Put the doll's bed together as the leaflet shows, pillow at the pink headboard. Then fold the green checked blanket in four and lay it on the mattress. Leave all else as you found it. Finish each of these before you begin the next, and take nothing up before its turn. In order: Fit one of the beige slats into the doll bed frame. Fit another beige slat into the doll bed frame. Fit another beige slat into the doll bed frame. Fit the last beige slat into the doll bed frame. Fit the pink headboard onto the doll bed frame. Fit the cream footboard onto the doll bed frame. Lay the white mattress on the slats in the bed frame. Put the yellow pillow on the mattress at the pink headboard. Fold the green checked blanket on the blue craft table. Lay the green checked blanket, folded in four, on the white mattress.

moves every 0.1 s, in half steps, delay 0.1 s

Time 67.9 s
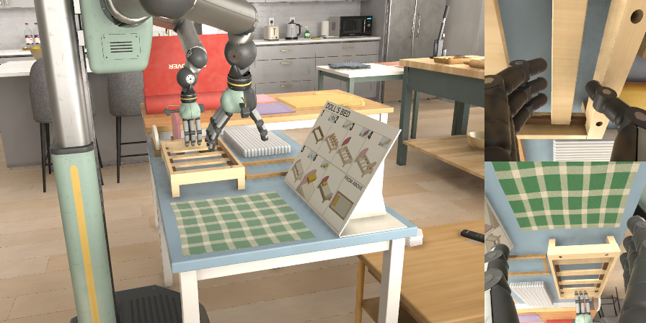C518 R491573542493597525403500475126t500425645i523574647m500574647r477574647e463484461 L446603669500600504477496597041t500531645i523472647m500472646r477472647e436498731

hold
hold
hold
hold
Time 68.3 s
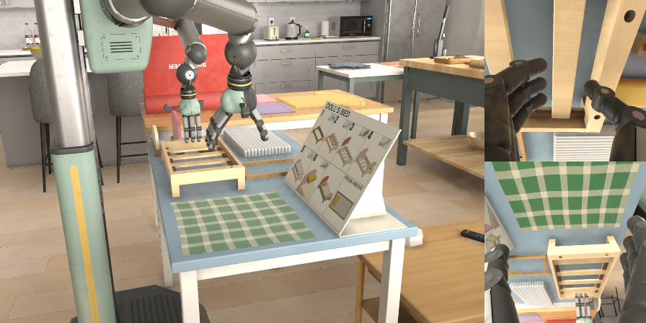C518 R491573542493597525403500475126t500425645i523574647m500574647r477574647e463484461 L446602669500600504477496597041t500530645i523472647m500471646r477471647e436497731

hold
hold
L499500498
hold
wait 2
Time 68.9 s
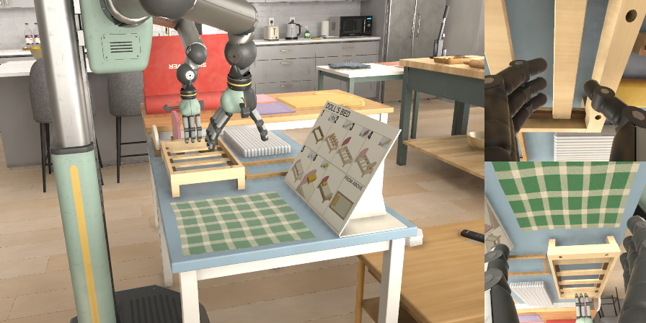C518 R491573542493597525403500475126t500425645i523574647m500574647r477574647e463484461 L446602669500600505477496597041t500530645i523472647m500471646r477471647e437498731

R498494501 L498496501
R498484501e503484501 L498484501e500486500
R497470499e503468501 L498470501e500470500
R497456499e503460501 L498458501e500458500
R496448500e503458501 L496448502e500454500
